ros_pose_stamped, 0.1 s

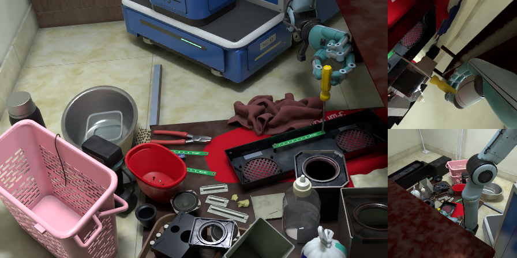R 376 597 226, 93 38 1, -38 93 -4, 16, tips 19 39 148, 28 74 149, 8 73 149, -12 52 66, -26 49 61. Camera 1322 1164 1002, -50 -58 -65, -70 71 -10
pose: {position: {x: 0.3764, y: 0.5972, z: 0.2261}, orientation: {x: -0.149, y: 0.688, z: 0.123, w: 0.699}}
gripper: {position: 0.0164}
thumb: {thumb_x: 0.0189, thumb_y: 0.0393, thumb_z: 0.1476}
index: {index_x: 0.0283, index_y: 0.0738, index_z: 0.1494}
middle: {middle_x: 0.0081, middle_y: 0.0733, middle_z: 0.1488}
ring: {ring_x: -0.0119, ring_y: 0.0515, ring_z: 0.0663}
little: {little_x: -0.0262, little_y: 0.0494, little_z: 0.0610}

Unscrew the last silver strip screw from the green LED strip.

pose: {position: {x: 0.3764, y: 0.5974, z: 0.2229}, orientation: {x: -0.150, y: 0.688, z: 0.128, w: 0.698}}
gripper: {position: 0.0016}
thumb: {thumb_x: 0.0239, thumb_y: 0.0703, thumb_z: 0.1347}
index: {index_x: 0.0258, index_y: 0.0569, index_z: 0.1433}
middle: {middle_x: 0.0064, middle_y: 0.0588, middle_z: 0.1423}
ring: {ring_x: -0.0121, ring_y: 0.0518, ring_z: 0.0660}
little: {little_x: -0.0253, little_y: 0.0486, little_z: 0.0617}
